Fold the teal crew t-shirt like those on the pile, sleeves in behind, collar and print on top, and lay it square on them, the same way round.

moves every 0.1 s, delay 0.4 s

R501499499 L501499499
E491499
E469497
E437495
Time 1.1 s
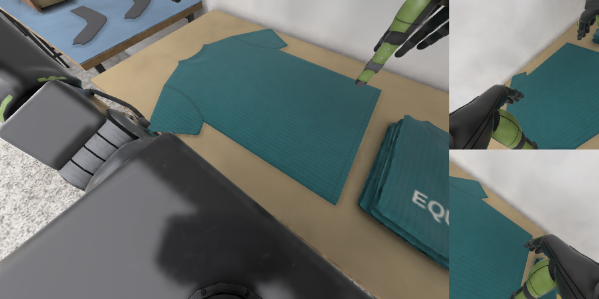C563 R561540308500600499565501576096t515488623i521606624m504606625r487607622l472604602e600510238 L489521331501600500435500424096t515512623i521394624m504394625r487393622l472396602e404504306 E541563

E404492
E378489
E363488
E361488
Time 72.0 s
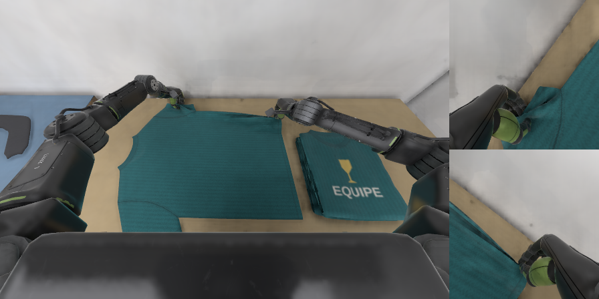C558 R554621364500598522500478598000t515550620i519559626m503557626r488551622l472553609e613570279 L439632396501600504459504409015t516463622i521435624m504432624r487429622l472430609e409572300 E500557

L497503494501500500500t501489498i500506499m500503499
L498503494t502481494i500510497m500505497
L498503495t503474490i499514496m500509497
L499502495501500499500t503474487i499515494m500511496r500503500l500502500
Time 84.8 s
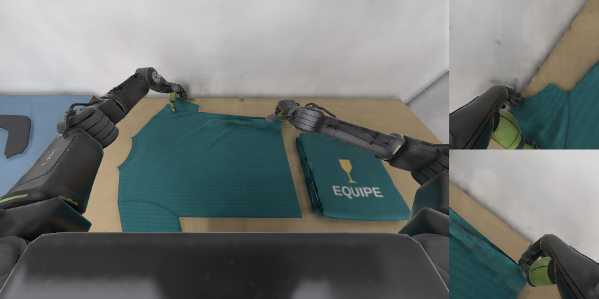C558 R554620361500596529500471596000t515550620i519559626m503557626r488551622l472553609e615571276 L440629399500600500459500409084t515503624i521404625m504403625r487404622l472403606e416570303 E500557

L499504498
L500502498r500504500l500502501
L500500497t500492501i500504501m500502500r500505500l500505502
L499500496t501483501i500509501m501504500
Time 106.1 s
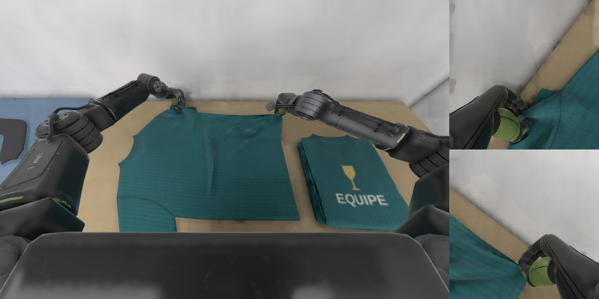C558 R552614361500598521500479598000t515550620i519559626m503557626r488551622l472553609e613568279 L441631392500600500464500407005t515459622i521440624m504437624r487438622l473439609e407570299 E500557

L500493497
L500492497
L500492497e498494500
L500492497500499499500
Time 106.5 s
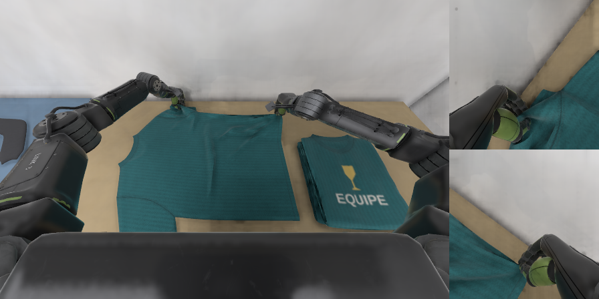C558 R552614361500598521500479598000t515550620i519559626m503557626r488551622l472553609e613568279 L441630392500600500464500407005t515459622i521440624m504437624r487438622l473439609e406570299 E500557

L500491496501498499500r500503499
L501491496
L501490496501499500500
L500490496501499500500
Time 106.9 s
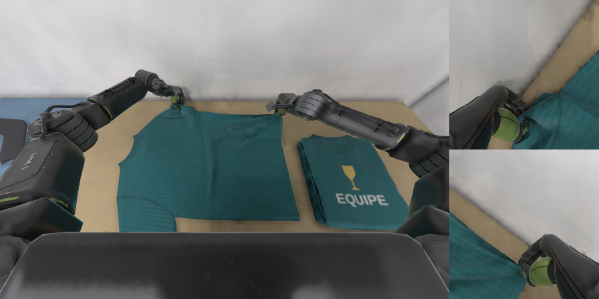C558 R552614361500598521500479598000t515550620i519559626m503557626r488551622l472553609e613568279 L441627392500600500464500407005t515459622i521441624m504437624r487438622l473439609e405568299 E500557

L500489496501499500500
L501488495501499500500
L500488495501498500500
L500488494
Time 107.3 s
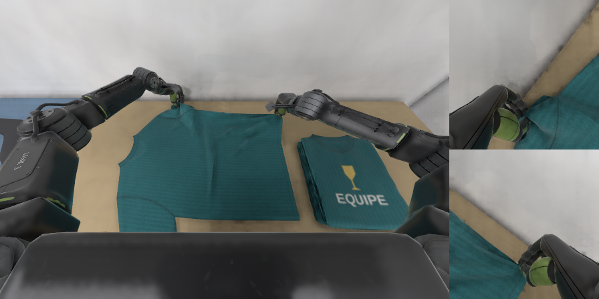C558 R552614361500598521500479598000t515550620i519559626m503557626r488551622l472553609e613568279 L442624391501600502466502406004t516458621i521441624m504437624r487441622l473439609e402566298 E500557

L501488495500499499500
L500491497
hold
L500499499t500499500i500501500
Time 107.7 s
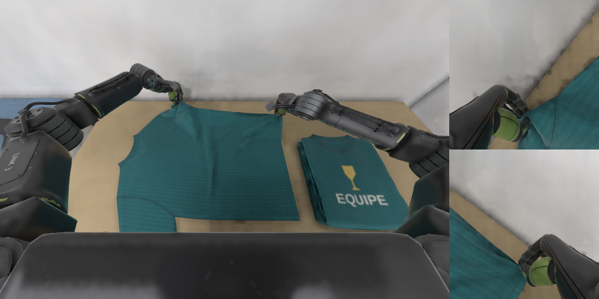C558 R552614361500598521500479598000t515550620i519559626m503557626r488551622l472553609e613568279 L441620389500600503469503405004t516458621i521441624m504437624r487441621l473439609e399564296 E500557

Lt499506504i500500502m500502502r500505500l500505500
Lt499505504
Lt499503502i500502501m500503501r500505500l500505500
Lt500497500i500505500m500505500r500504500l500504500
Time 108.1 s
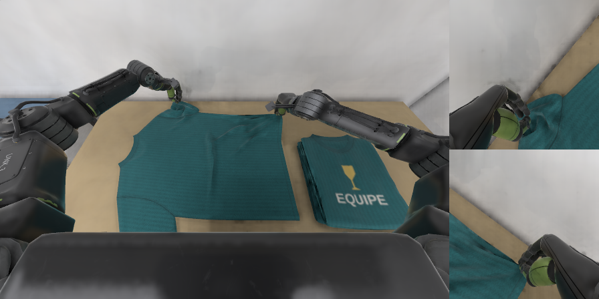C558 R552614361500598521500479598000t515550620i519559626m503557626r488551622l472553609e613568279 L442616388501600503469503405001t516456621i521442624m504438624r487441621l473439609e398563296 E500557

Lt500496500i500506500m500506500
L500499500t500508500i500494500m500497500r501492500l500494500
L500499502r501492499
L501499504500501500500t500510500i500490500m500493500r501492500l500489500
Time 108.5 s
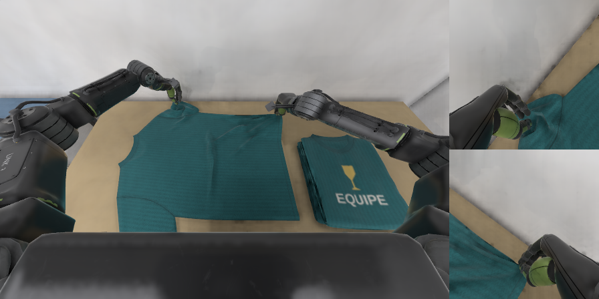C558 R552614361500598521500479598000t515550620i519559626m503557626r488551622l472553609e613568279 L442617388501600503469503405005t515461624i521443626m504440626r487446622l473444609e398563296 E500557

L501499505t500506500i500494500m500495500r500493500
L501499505500501501500t500506500i500494500m500494500r499492501l500492500
L500499505l500494500
L500500505499501500500t500506500i500495500m500495500r500494500l500494500
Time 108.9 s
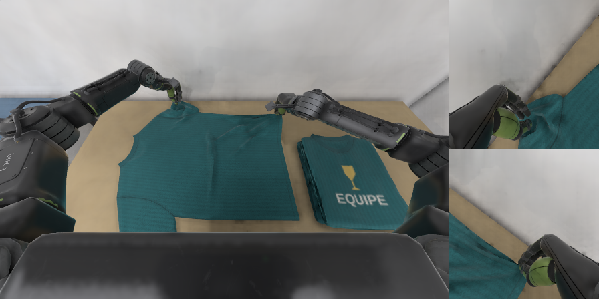C558 R552614361500598521500479598000t515550620i519559626m503557626r488551622l472553609e613568279 L442617389501600503469503405009t515465624i521441626m504440625r488442621l473441609e399563296 E500557

L501500504t500504500l500496500
L501501504500501500500t500505500i500495500m500495500r500495500l500495500
L500501504500501501500
L500501504t500505500i500495500m500495500r500495500l500495500
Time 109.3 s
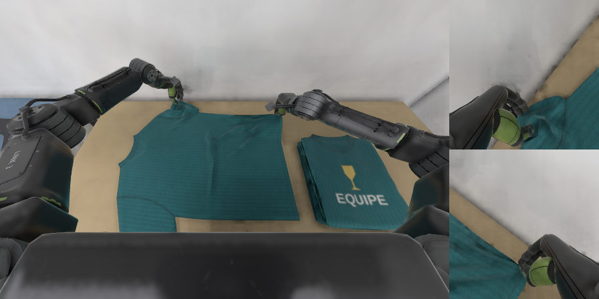C558 R552614361500598521500479598000t515550620i519559626m503557626r488551622l472553609e613568279 L442617392500600503468503405024t515472624i521433626m504433625r487433622l473432609e402564298 E500557

L500500504500501500500t500504500
L500501503499501500500t500506500i500495500m500495500r500495500l500495500
L500501503
L500501503500501500500t500505500i500496500m500496500r500495500l500496500
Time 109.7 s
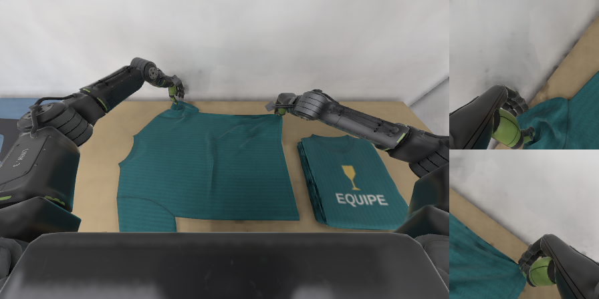C558 R552614361500598521500479598000t515550620i519559626m503557626r488551622l472553609e613568279 L442618394500600501466501406034t515478624i521428626m504428625r487428622l473426609e405564300 E500557

L500502503r500497500
L500504503t500503500i500497500m500497500r500496500l500497500
L500506503r500498500
L500507502t500503500i500497500m500497500r500497500l500497500
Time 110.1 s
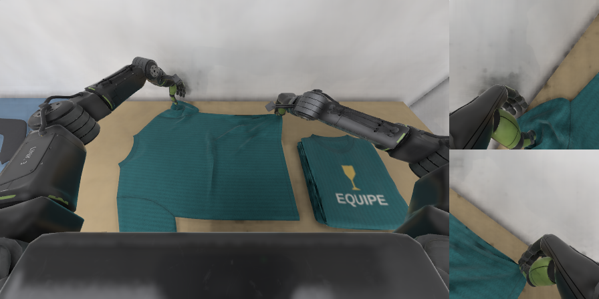C558 R552614361500598521500479598000t515550620i519559626m503557626r488551622l472553609e613568279 L442619396500600500465500406046t515484624i521423626m504422626r487423622l473420609e408564302 E500557

L499508501
L499508501i500498500
L500507500
L500506499
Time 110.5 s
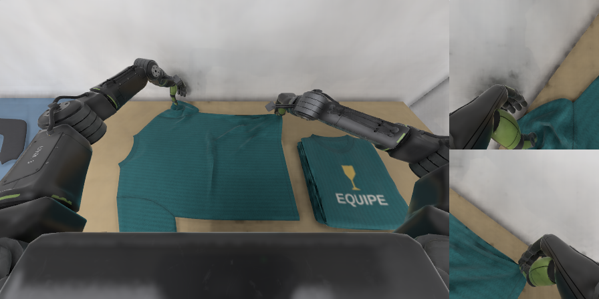C558 R552614361500598521500479598000t515550620i519559626m503557626r488551622l472553609e613568279 L442621398500600500464500407053t515487624i521419626m504419626r487418622l473417609e411566303 E500557

L499506498
L500505498
L500505498
L500505498
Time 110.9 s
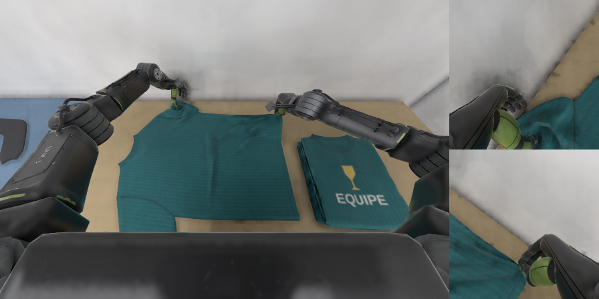C558 R552614361500598521500479598000t515550620i519559626m503557626r488551622l472553609e613568279 L442625399500600500464500407057t515489624i521417626m503417626r487416622l473414609e414567303 E500557

L500505499
L500505499
L500504498
L500503498
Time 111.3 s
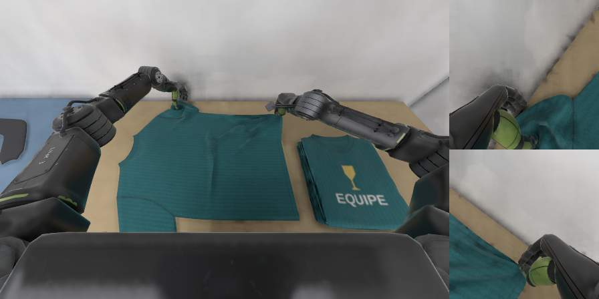C558 R552614361500598521500479598000t515550620i519559626m503557626r488551622l472553609e613568279 L442628399500600500464500407057t515489624i521417626m503417626r487416622l473414609e415569303 E500557

hold
hold
hold
hold
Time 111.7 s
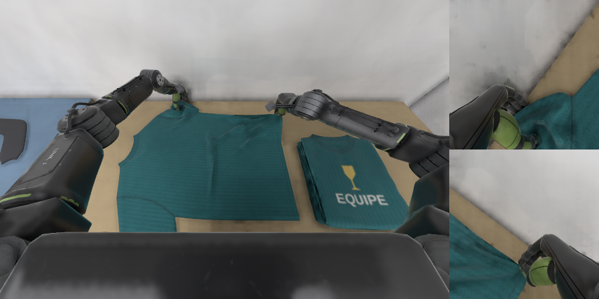C558 R552614361500598521500479598000t515550620i519559626m503557626r488551622l472553609e613568279 L442630399500600500464500407057t515489624i521417626m503417626r487416622l473414609e416570303 E500557

L499500499t501499500m501501500r500504500l500504500
L499500498t501494500i500502500m501502500r500506500l500506500
Lt501489499i500505499m500503499
Lt501487499i500506499m500504499r500503500
Lt500492499i500505499r500503500l500503500
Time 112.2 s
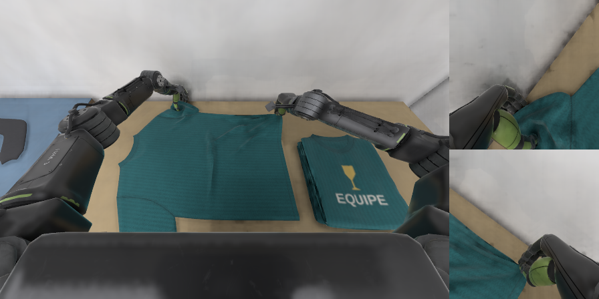C558 R552614361500598521500479598000t515550620i519559626m503557626r488551622l472553609e613568279 L442631399500600500464500407057t515489624i521417626m504417626r487417622l473415609e416570303 E500557

L500499498t500497500i500503500m500504500r500505500l500505500
Lr500505500l500505500
L499499497t500501500r500503500
Lt500503500r500499500l500499500
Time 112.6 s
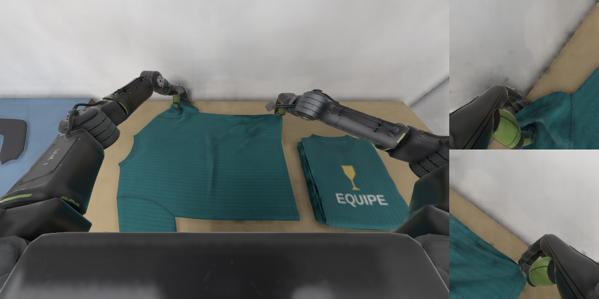C558 R552614361500598521500479598000t515550620i519559626m503557626r488551622l472553609e613568279 L442631399500600500465500407041t516478624i521422625m504421625r487422622l473421609e416571303 E500557

Lt499505501m500501501r500497500l500497500
L500498498
L500498497t500498500i500501500r500503500l500503500
Lt501487498i500505500m500502499
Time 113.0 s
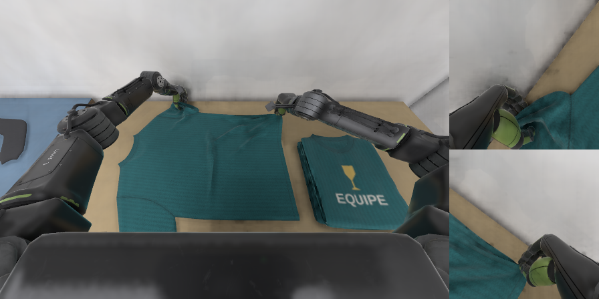C558 R552614361500598521500479598000t515550620i519559626m503557626r488551622l472553609e613568279 L442631398500600500465500406038t516477624i521424625m504424625r487427622l473426609e415571303 E500557

Lt501480496i500509499m500504499r500504500
Lt501483496i500509499m500505499r500503500l500502500
L500499498t501488497i500508499m500506499r500504500l500504500
L499499498t500497500i500504500r500505500l500505500
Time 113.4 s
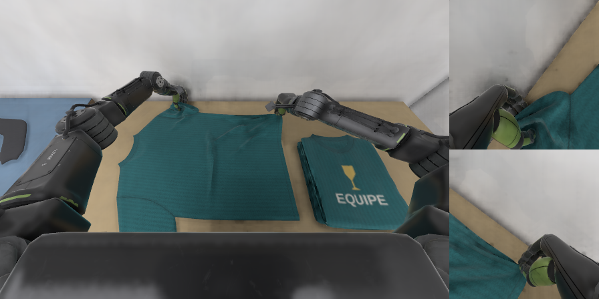C558 R552614361500598521500479598000t515550620i519559626m503557626r488551622l472553609e613568279 L442631398500600500465500407039t515479624i521425625m504425626r487427622l473425610e415571303 E500557

L499499498t500501501m500503500l500505500
L499499497t499503502r500504500l500504500
Lt499503501r500504500
Lt499503501m500501500l500502500
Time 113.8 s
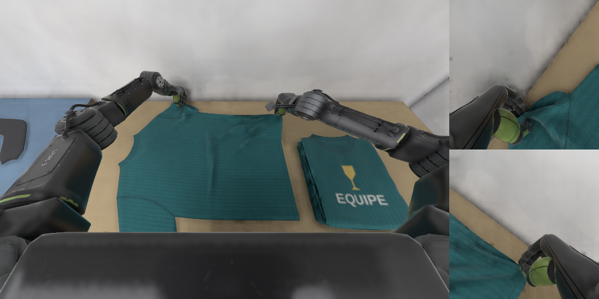C558 R552614361500598521500479598000t515550620i519559626m503557626r488551622l472553609e613568279 L442631398500600500464500407012t516460620i521436624m504431624r487431622l473429610e414571303 E500557

Lt500503501i500499500l500502500
L500498498t500499500i500501500m500502500
L500498497t501493498i500504499m500503499
L499499497t502486495i500508498m500505499r500502500
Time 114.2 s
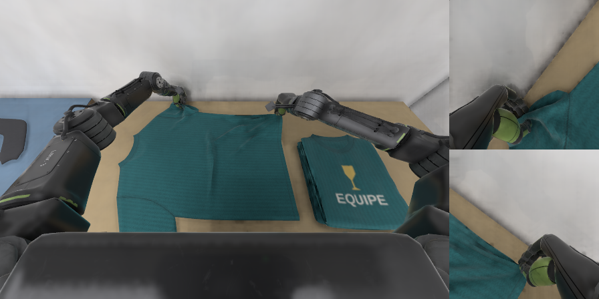C558 R552614361500598521500479598000t515550620i519559626m503557626r488551622l472553609e613568279 L442631397500600501464501407013t516463622i521436624m504433624r487436622l473434610e414571302 E500557

Lt502484494i500509498m500505499l500501500
L500499498m500504499r500502499
Lt501488495i499508498m500504499r500503499l500502500
L500499498t501487495i499509497m500505499l500502500
L500499497i499510497r500503500l500502500
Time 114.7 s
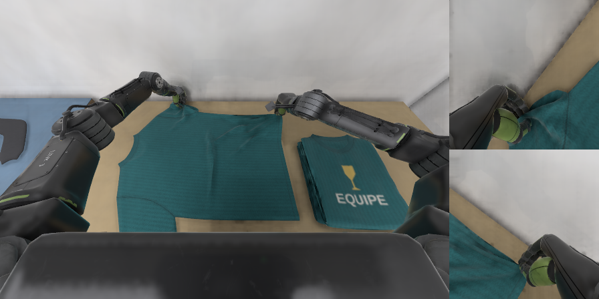C558 R552614361500598521500479598000t515550620i519559626m503557626r488551622l472553609e613568279 L442631397500600500465500406006t516459621i521439623m504436624r487437622l473436610e413571302 E500557

Lt501486494m500505499r500503500l500502500e500496501
L499499497i500511497
Lt501485494r501503500l499502500
Lm501505498
Li500512496m501506498r500504499
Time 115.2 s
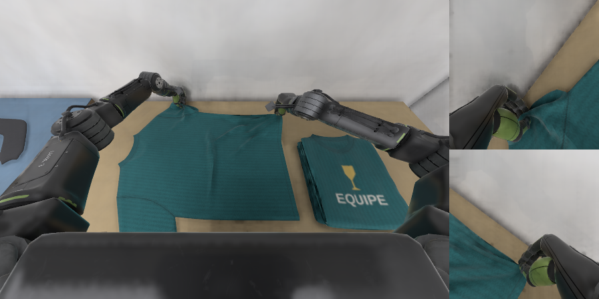C558 R552614361500598521500479598000t515550620i519559626m503557626r488551622l472553609e613568279 L442631397500600501464501407003t516457621i520439624m504439624r487439622l473438610e412571302 E500557

Lt501484493l500501500
Lm500506498
L500499497i499513496l500501500
Lm500506498
Lr501504499
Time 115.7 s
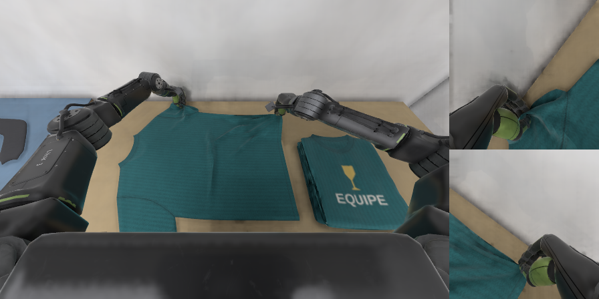C558 R552614361500598521500479598000t515550620i519559626m503557626r488551622l472553609e613568279 L441631397500600501464501407002t517457622i521439625m504439625r487440622l472441609e412570302 E500557

Lt501483492l500501500
Li499513495m500507497
hold
hold
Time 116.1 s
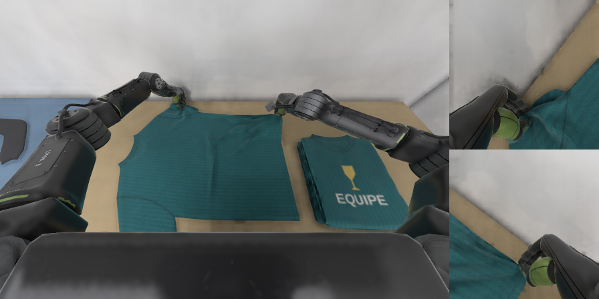C558 R552614361500598521500479598000t515550620i519559626m503557626r488551622l472553609e613568279 L441631396500600501464501407002t517457622i521440625m504440625r487441622l472442609e411570302 E500557

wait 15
L500498498
L500496497
L500494497
L500492498
L501492498
L501493498
L500495498
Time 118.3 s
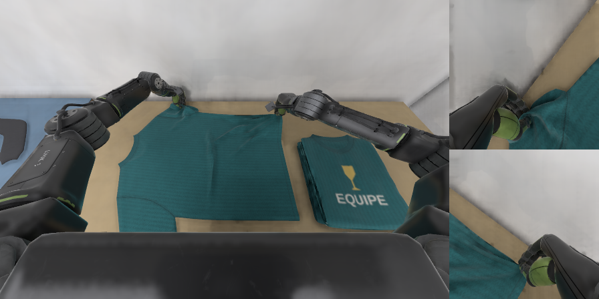C558 R552614361500598521500479598000t515550620i519559626m503557626r488551622l472553609e613568279 L441631396500600500464500407002t517457622i521440625m504440625r487441622l472443609e411570301 E500557

hold
hold
hold
L501495497
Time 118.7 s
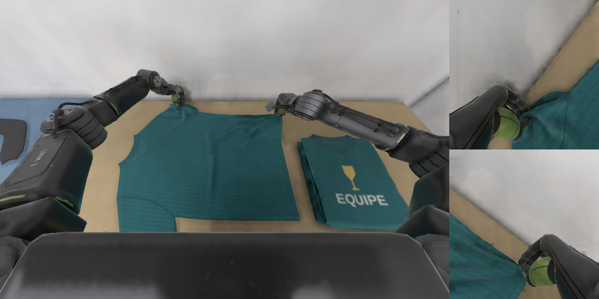C558 R552614361500598521500479598000t515550620i519559626m503557626r488551622l472553609e613568279 L441629396500600500464500407002t516457622i521440625m504440625r487441622l472443609e410569301 E500557

L501492497
L501490496500499500500
L501489496
L502488496
L502488496500499500500
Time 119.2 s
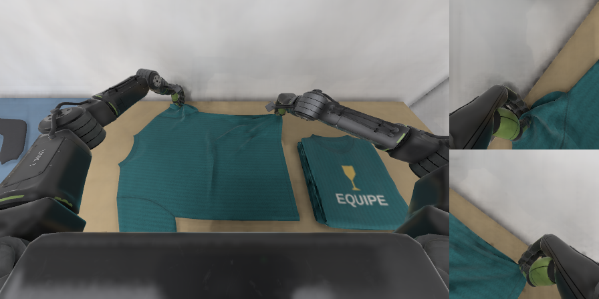C558 R552614361500598521500479598000t515550620i519559626m503557626r488551622l472553609e613568279 L441628395500600500464500407002t516457622i521440625m504440625r487441622l472443609e409568301 E500557

L502489496
L502490496
L503492497
hold
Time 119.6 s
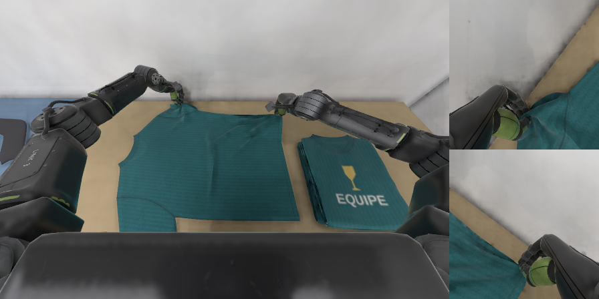C558 R552614361500598521500479598000t515550620i519559626m503557626r488551622l472553609e613568278 L441624394500600500465500406003t516457622i521440625m504439625r488443622l472443609e407567300 E500557

hold
hold
hold
L503492496
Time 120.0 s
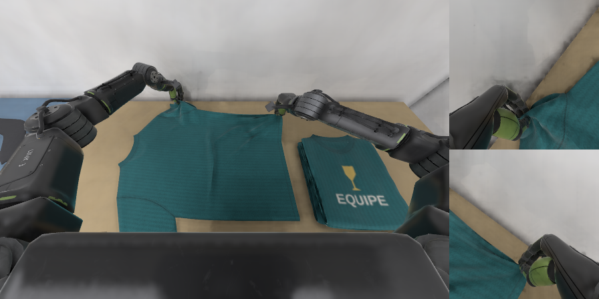C558 R552614361500598521500479598000t515550620i519559626m503557626r488551622l472553609e614568278 L441623394500600500466500406003t515457622i521440625m504437626r488444621l472443609e406566299 E500557

L503489494501499499500
L503486492502499499500
L504485491502499499500t504484493
L504484491502499499500
L504484492502499499500i499513495
L503485493r500501500l500501500
L504487494501499499500
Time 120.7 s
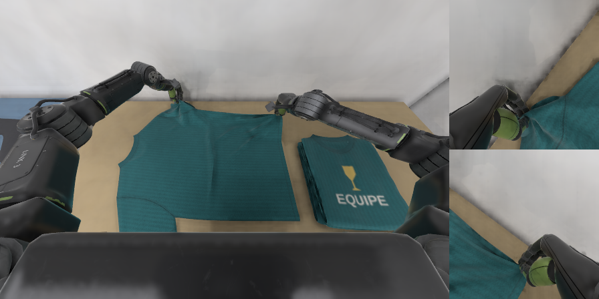C558 R552614361500598521500479598000t515550620i519559626m503557626r488551622l472553609e614568278 L441621392500600501467501406001t513455621i521440625m504437626r488445621l472443609e403565298 E500557

L505489495i500514495
Lm501508497
hold
L502495499t505489495
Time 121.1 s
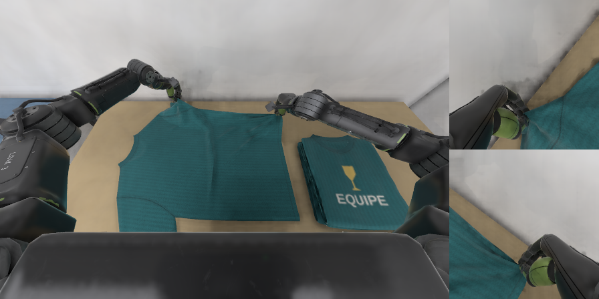C558 R552614361500598521500479598000t515550620i519559626m503557626r488551622l472553609e614568278 L441617390500600503469503405000t512452620i521440625m504438625r488445621l472443609e399563296 E500557

Lr500501500l500501500
hold
hold
R500497495502500500500 L502493485502499499500m500504498
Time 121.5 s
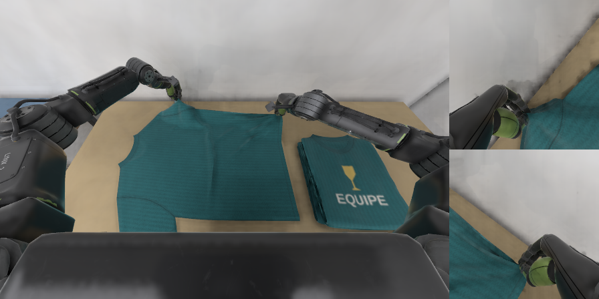C558 R552614361500598521500479598000t515550620i519559626m503557626r488551622l472553609e613568279 L441615389501600503470503405000t513450620i522441625m504443624r488445621l472443609e398563296 E500557

R500495491504500500500 L502491470502497499500
R500494487505500500500 L502489458503496499500e471492478
R501495485505500500500 L502487451503496499500t505490495m500505498e470493474
R501498481504499500500 L500489447502495499500e471496471
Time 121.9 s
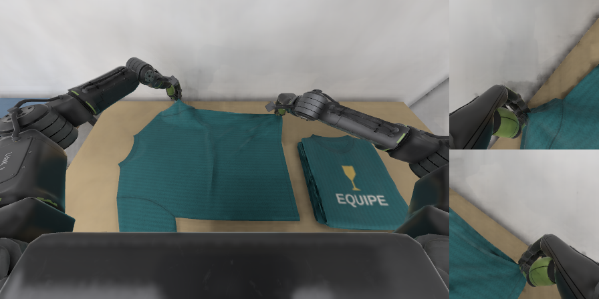C558 R552614361500598521500479598000t515550620i519559626m503557626r488551622l472553609e613568278 L441615389501600503470503405000t513450620i522441625m504443624r488446621l472444609e399563296 E500557

R499502479504500500500 L498496448502495499500
R498506478504500500500 L498502447502496499500t502509506i499500502m500502502r500504500l500505500
R499509476504500500500e506503487 L497506447502496499500m500503502r500503500l500503500
R499512474505500500500e506504486 L497510448502496499500i499502501m501504501
